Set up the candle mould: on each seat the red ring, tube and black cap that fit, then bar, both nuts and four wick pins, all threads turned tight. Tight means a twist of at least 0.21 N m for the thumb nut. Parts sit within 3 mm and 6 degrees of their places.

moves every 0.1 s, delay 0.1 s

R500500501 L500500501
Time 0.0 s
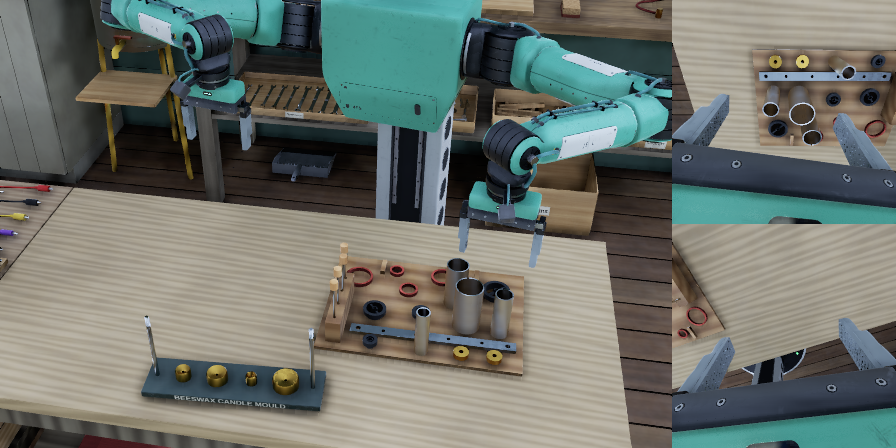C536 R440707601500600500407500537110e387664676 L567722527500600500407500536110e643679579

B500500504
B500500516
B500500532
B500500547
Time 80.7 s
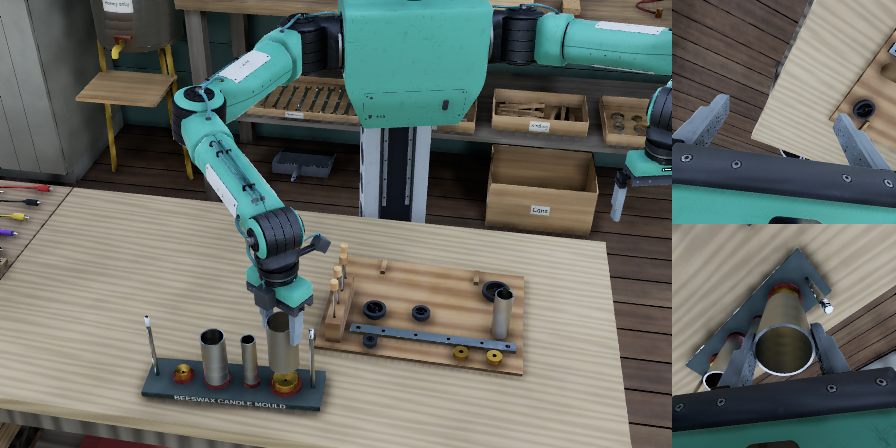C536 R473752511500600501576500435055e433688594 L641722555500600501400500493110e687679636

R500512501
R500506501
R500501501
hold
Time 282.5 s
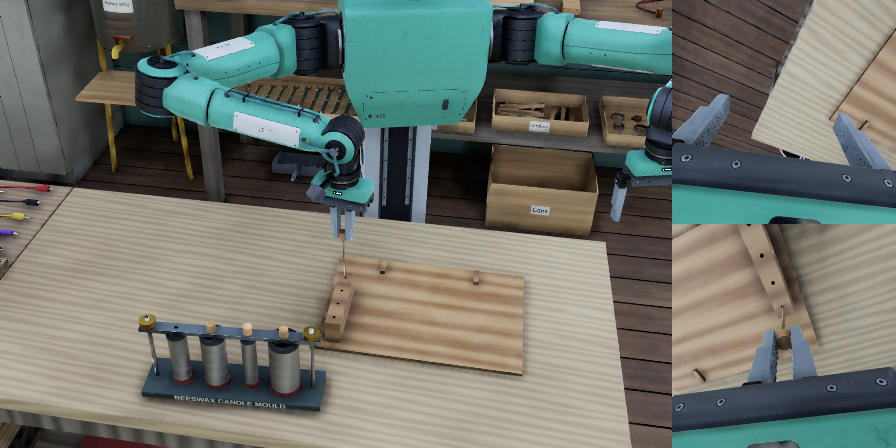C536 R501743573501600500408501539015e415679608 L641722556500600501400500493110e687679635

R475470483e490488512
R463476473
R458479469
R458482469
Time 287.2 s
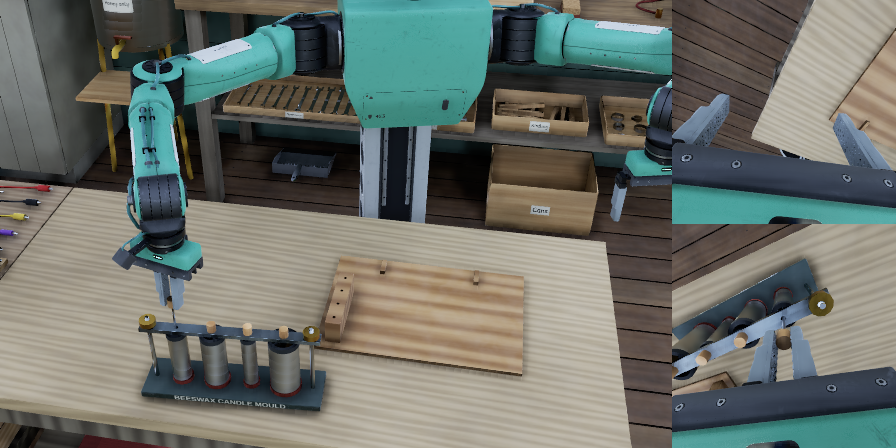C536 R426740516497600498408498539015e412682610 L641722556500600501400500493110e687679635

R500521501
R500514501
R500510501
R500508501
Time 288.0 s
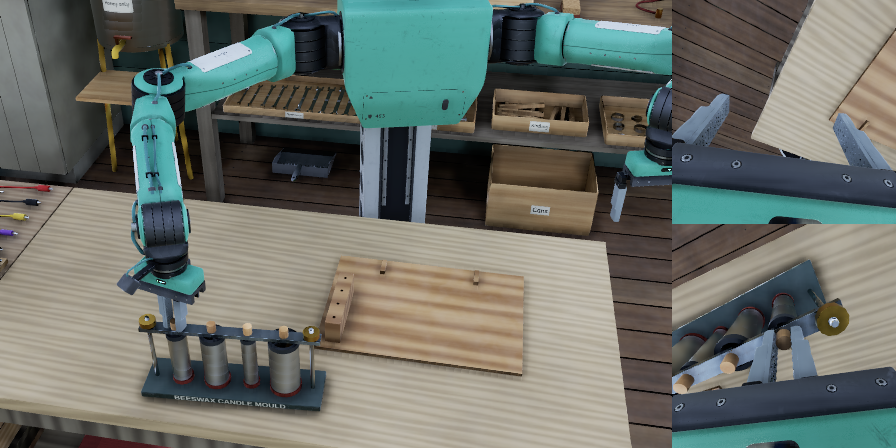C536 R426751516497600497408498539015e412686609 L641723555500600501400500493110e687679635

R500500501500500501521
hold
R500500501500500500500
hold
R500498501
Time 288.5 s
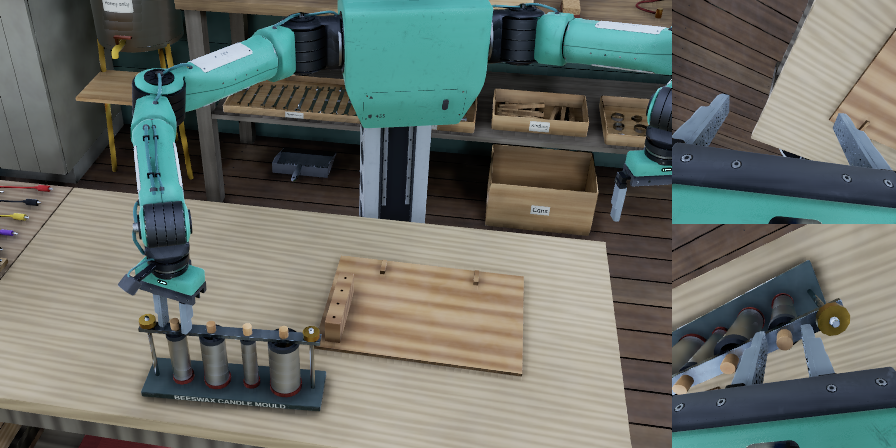C536 R426751516496600497408497539036e412686609 L641723556500600501400500493110e687679635

R500493501
R500486501
R499475501
R497465501
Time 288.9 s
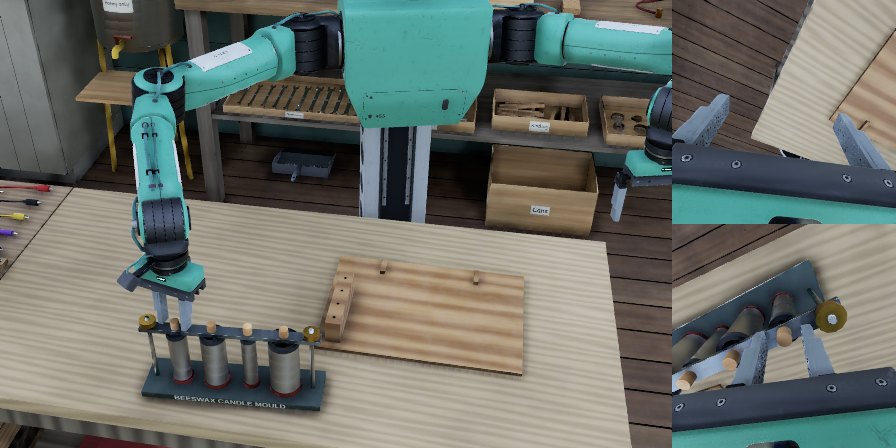C536 R426749516496600497408498539036e412685609 L641722555500600501400500493110e687679635

R491457500e503481499
R483454499
R474455497
R468460496
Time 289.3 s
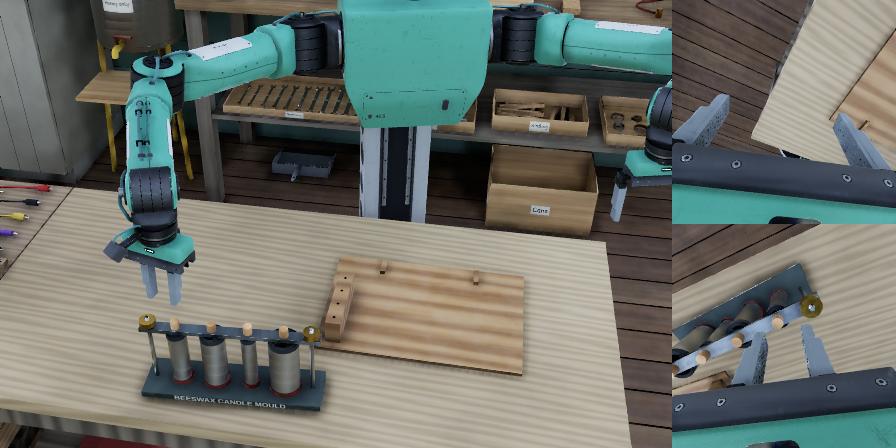C536 R422732516496600497408498539036e412679610 L641723556500600501400500493110e687679635

R465468496
R465475496
R469481496
R474486497
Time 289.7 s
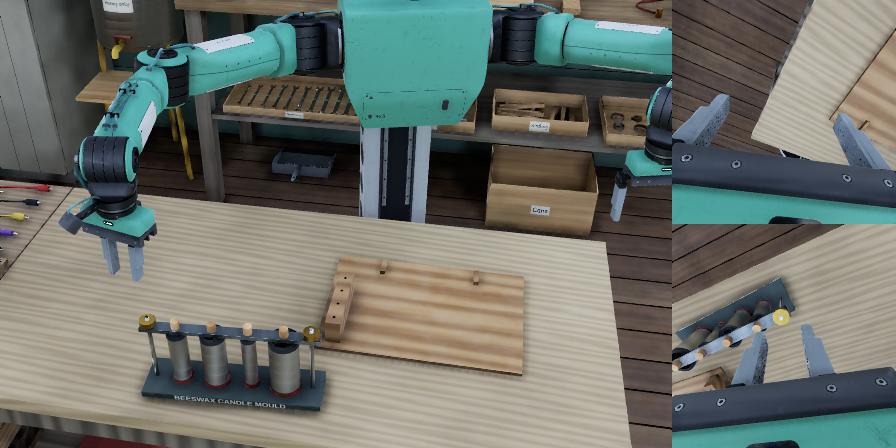C536 R408718514497600498408498539036e416674607 L641722556500600501400500493110e687679635

R481492498
R487495500
R494498500
R498499501
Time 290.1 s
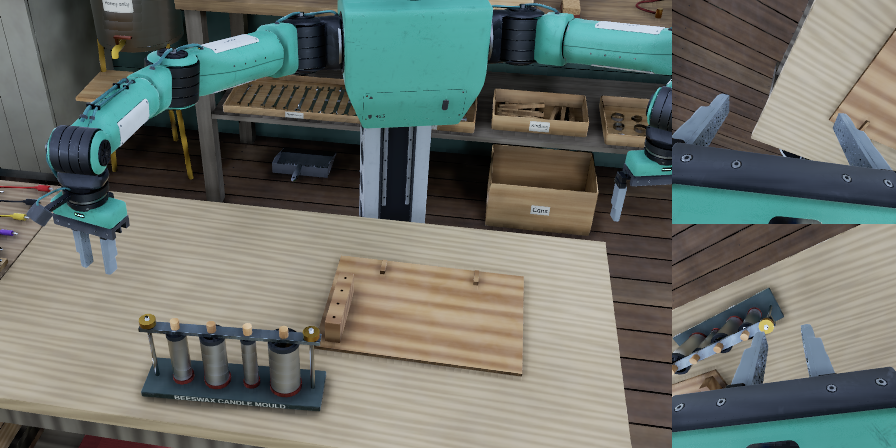C536 R399714512497600498408498539036e421673603 L641722556500600501400500493110e687679635

hold
hold
hold
hold
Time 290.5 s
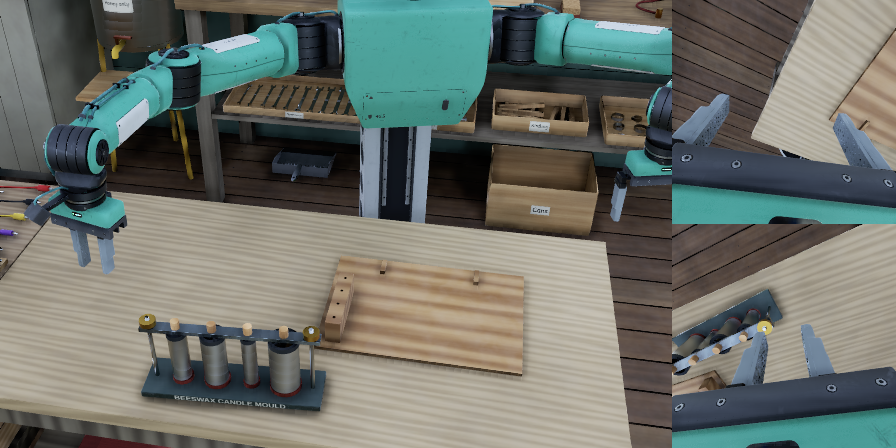C536 R399714512496600497408498539036e422673603 L641722556500600501400500493110e687679635

hold
hold
hold
hold
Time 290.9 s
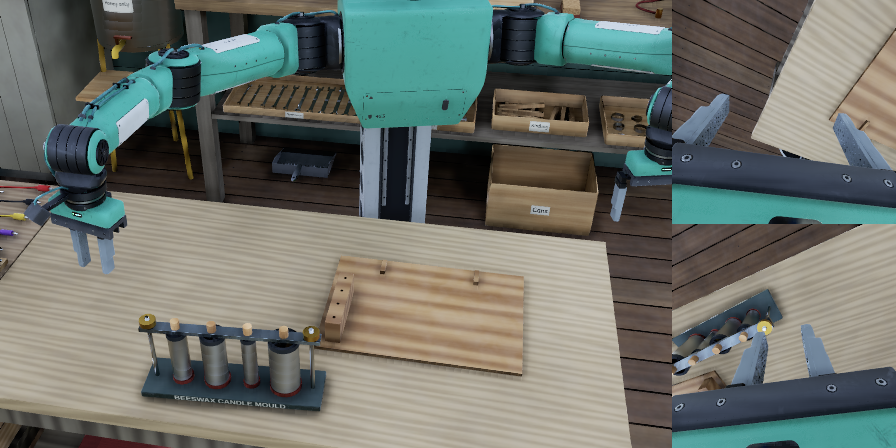C536 R399714512496600497408498539036e422673603 L641722556500600501400500493110e687679635

hold
hold
hold
hold
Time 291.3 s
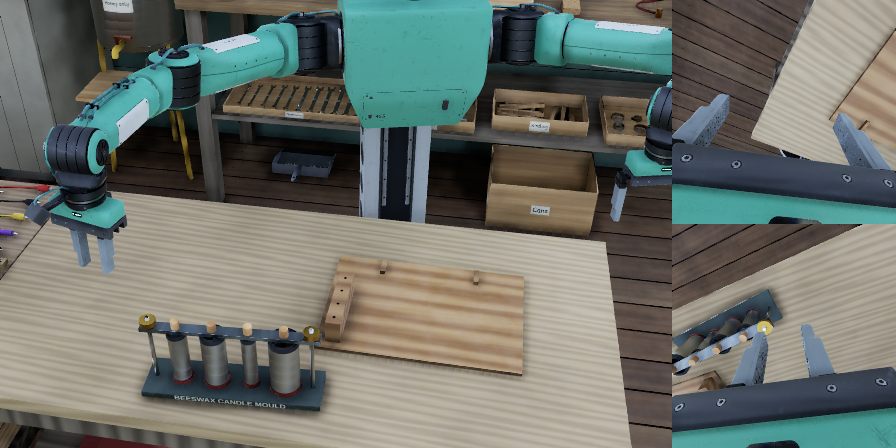C536 R399714512496600497408498539036e422673603 L641722556500600501400500493110e687679635

done
